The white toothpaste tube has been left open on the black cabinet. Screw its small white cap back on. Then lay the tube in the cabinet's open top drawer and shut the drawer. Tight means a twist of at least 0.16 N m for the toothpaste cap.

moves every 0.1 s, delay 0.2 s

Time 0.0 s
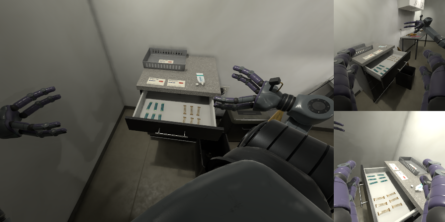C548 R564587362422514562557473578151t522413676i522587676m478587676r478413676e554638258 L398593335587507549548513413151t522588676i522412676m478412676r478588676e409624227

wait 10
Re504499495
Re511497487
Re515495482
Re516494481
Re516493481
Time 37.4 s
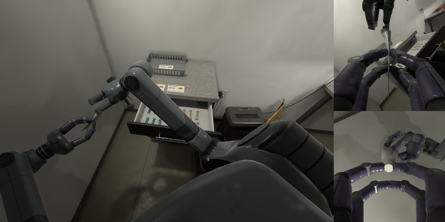C548 R425609356421561496464448423012t523484656i522515655m478507656r478493656e548632305 L412630346568501574560557444000t522507676i522489676m478491675r478508675e433637212

R505509504459536494500e471507477
R505509502459537494500e470505476
R505509499459537494500e468503475 L501498501
R506509497460537494500e466501475
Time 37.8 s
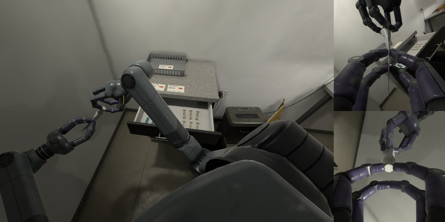C548 R428613358424566499435424496012t522484656i522515655m478507656r478493656e535635295 L412630346568501573560557444000t522507676i522489676m478491675r478508675e433637212

R506509495460536493500e465498475
R504507493462534494500e469496479
R503505493466531494500e483497489
R503505493468528495500e495499498
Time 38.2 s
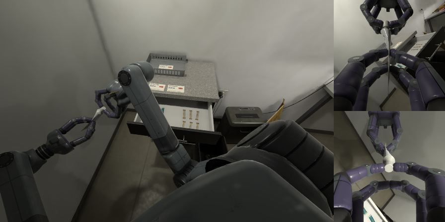C548 R431616357429570497448451570012t522484655i522515655m478507656r478493656e521634284 L412630346568501573560557444000t522507676i522489675m478491675r478508675e433637212

R502503492469527495500e501500502
R502502492469527495500e499499500
R500501492469527495500e498499499
R499501491469527495500e502500502
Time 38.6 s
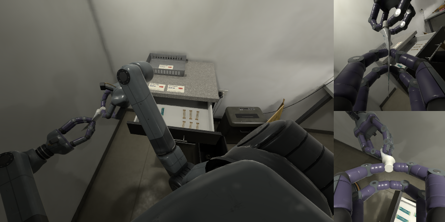C548 R432617353431572492483496599012t522484655i522515655m478507656r478493656e519634283 L412630346568501573560557444000t522507676i522489676m478491675r478508675e433637212

R499500491469527496500e505501503
R498499492469528496500e499500499
R497497493468528495500e497500499
R496496493468527496500e501500502
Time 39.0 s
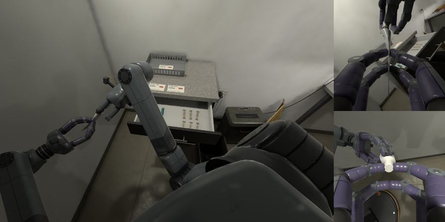C548 R432617350431571487526541587012t522484655i522515655m478507656r478493656e519634283 L412630346568501573560557444000t522507676i522489676m478491675r478508675e433637212

R495497494468527496500e503500502
R496496495468527496500e501500500
R497497496477520497500e502500501
R498499498490509498500e502500502
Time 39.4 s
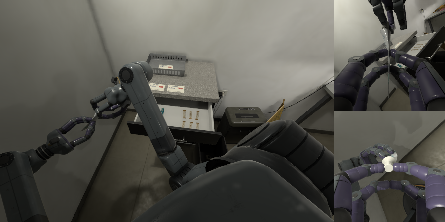C548 R430614347429568482557571541012t522484655i522515655m478507656r478493656e520634284 L412630347568501574560557444000t522507676i522489676m478491675r478508675e433637212

hold
hold
Rt500508496m500487492r500513492
Rt500504498i500493497m500493496r500507496
Rt500499500i500499500m500499500r500501500
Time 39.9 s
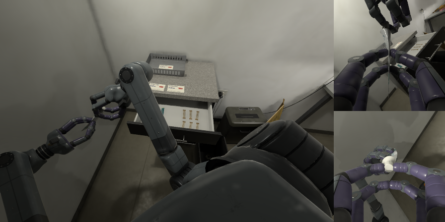C548 R430614347428567482561573529013t521483655i522516656m478507656r478493656e520634284 L412630347568501573560557444000t522507676i522489676m478491675r478508675e433637212

Rt500498500i500501500m500502500r500498500
Rt500497500i500503500m500503500r500497500
Rt500497500i500504500m500504500r500496500
Rt500492500i500509500m500513500r500487500
Rt500492501i500509500m500515500r500485500
Rt501496500i500505500
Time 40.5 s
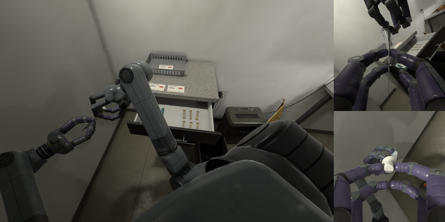C548 R429614347428567482561573530022t521479655i522520656m478513656r478487656e520634284 L412629347568501573560557444000t522507676i522489676m478491675r478508675e434637213

Ri500501500m500506500
Rt500502500r500498500
Rt500501500
hold
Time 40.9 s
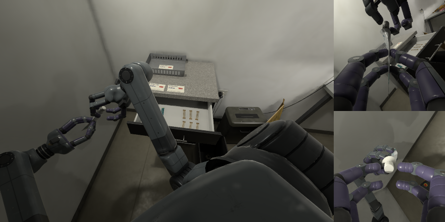C548 R429614347428567482561573530031t522475656i522525656m478524656r478475656e520634284 L412629347568501573560557444000t522507676i522489676m478491675r478508675e434637213

R502502501510491503500
R504505503526476507500
R505506506535468509500
R505505508537467509500
R504505508537466509500
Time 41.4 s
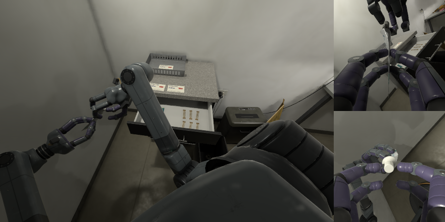C548 R430616348428567482546564561030t522475656i522525656m478524656r478475656e530635290 L412629347568501573560557444000t522507676i522489676m478491675r478508675e434637213

R502504508537466509500
R501501509538466510500
R500500510538466510500
R498499510537466509500
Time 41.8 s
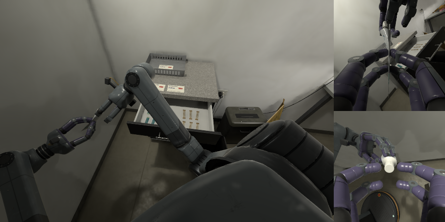C548 R432618352428568484495518598030t522475656i522525656m478524656r478475656e544634300 L412629347568501573560557444000t522507676i522489676m478491675r478508675e434637212

R497497509537466508500
R496496507538467508500 Lt499478488i501534480m501530483r501473485
R495494507538467509500e514489518
R495493505538466509500e511489518
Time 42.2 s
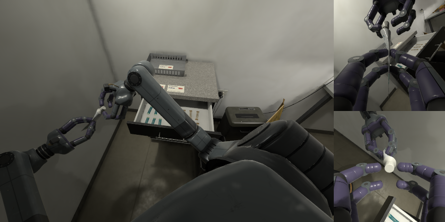C548 R430617356428568485447460575030t522475656i522525656m478524656r478475656e553628311 L412629347568501573560557444000t522507676i522489676m478491675r478508675e433637212

R494493503538466508500e511487518
R494493501538467507500e511486518
R494492500538467508500e511486517
R494492496538466507500e510487515
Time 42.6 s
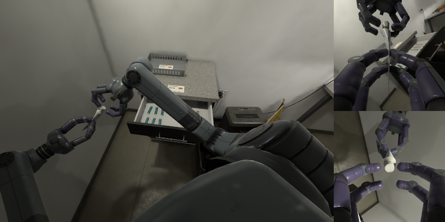C548 R428614358427567487432427506030t522475656i522525656m478524656r478475656e558622319 L412629347568501573560557444000t522507676i522489676m478491675r478508675e433637212

R495492495539466507500e510487514
R496493494539467507500e511487512
R497495492538467507500e511488511
R498496491538466507500e512487510
